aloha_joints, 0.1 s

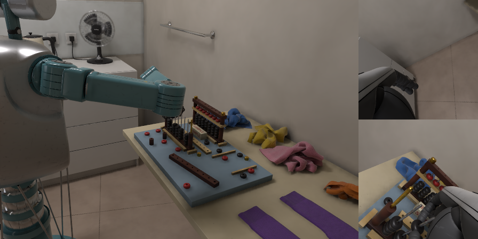R joints 86 56 -85 114 44 -83 85, 543 -281 900, 0 0 -100, 91 -41 0, 9, tips 18 30 106, 18 63 108, 6 45 62. L joints -24 45 21 144 39 -80 26, 318 345 825, -14 -1 -99, -99 0 14, 96, tips 15 12 123, 21 -106 124, 4 -106 125. Torso joints 258. Base. Camera -330 -959 1385, 74 54 -40, 61 -79 4
[-0.425, 0.788, 0.360, 2.510, 0.677, -1.401, 0.450, 1.00, 0.015, 0.012, 0.123, 0.021, -0.106, 0.124, 0.004, -0.106, 0.125, 1.500, 0.970, -1.479, 1.982, 0.762, -1.452, 1.489, 0.10, 0.018, 0.030, 0.106, 0.018, 0.063, 0.108, 0.006, 0.045, 0.062, 0.258, 0.000, 0.000, 0.000]

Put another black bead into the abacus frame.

[-0.425, 0.789, 0.360, 2.510, 0.677, -1.401, 0.450, 1.00, 0.015, 0.012, 0.123, 0.021, -0.106, 0.124, 0.004, -0.106, 0.125, 1.457, 0.963, -1.493, 1.967, 0.716, -1.418, 1.508, 0.00, 0.018, 0.034, 0.105, 0.019, 0.057, 0.105, 0.006, 0.045, 0.062, 0.258, 0.000, 0.000, 0.000]
